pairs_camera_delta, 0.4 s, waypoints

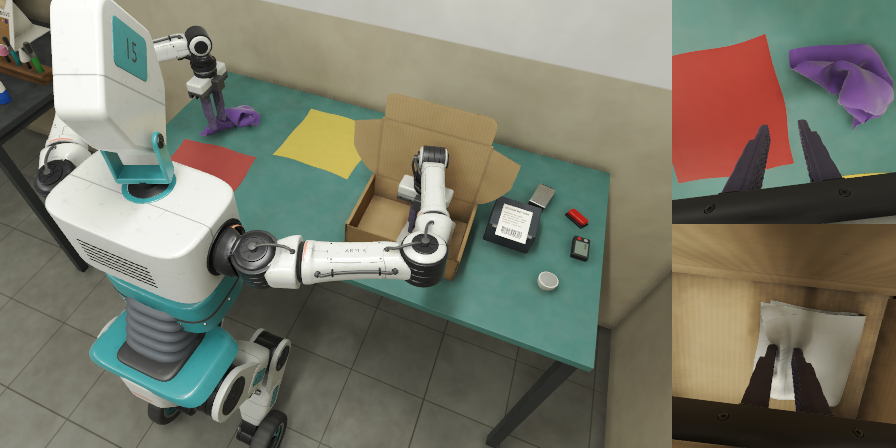R 222 15 1278, 0 63 78, 90 34 -27, 22. L -361 -315 1422, 0 63 77, 39 -71 58, 39. Base. Camera 1018, 1 -63 -77

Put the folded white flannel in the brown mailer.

R: position x=-8 y=-3 z=+2 rotation rx=+0.0 ry=-0.1 rz=+0.0 grip=+12 | L: position x=+0 y=+0 z=+0 | base forward=+0 left=+0 turn_left=+0.0
